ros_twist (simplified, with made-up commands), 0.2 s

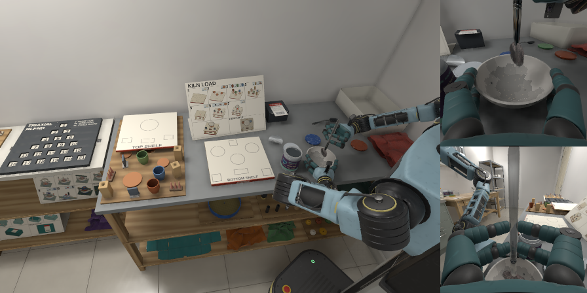R 395 -197 190, 20 98 1, 98 -20 0, 4, tips 19 -10 108, 19 10 108, -19 10 108, -19 -10 107. L 375 -190 51, 60 -77 -21, -79 -62 0, 112, tips 19 66 131, 19 -66 131, -19 -67 131, -19 67 131. Base. Camera 102 667 918, 53 -45 -72, -63 -78 2

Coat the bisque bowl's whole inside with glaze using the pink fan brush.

right_twist: {linear: {x: 0.000, y: 0.000, z: 0.000}, angular: {x: 0.00, y: 0.00, z: 0.00}}
right_gripper: {position: 0.000}
right_thumb: {thumb_x: 0.000, thumb_y: 0.000, thumb_z: 0.000}
right_index: {index_x: 0.000, index_y: 0.000, index_z: 0.000}
right_middle: {middle_x: 0.000, middle_y: 0.000, middle_z: 0.000}
right_ring: {ring_x: 0.000, ring_y: 0.000, ring_z: 0.000}
left_twist: {linear: {x: 0.000, y: 0.000, z: 0.000}, angular: {x: 0.00, y: 0.00, z: 0.00}}
left_gripper: {position: 0.112}
left_thumb: {thumb_x: -0.005, thumb_y: -0.001, thumb_z: -0.002}
left_index: {index_x: 0.000, index_y: 0.000, index_z: 0.000}
left_middle: {middle_x: 0.000, middle_y: 0.000, middle_z: 0.000}
left_ring: {ring_x: 0.000, ring_y: 0.000, ring_z: 0.000}
cmd_vel: {linear: {x: 0.000, y: 0.000}, angular: {z: 0.00}}
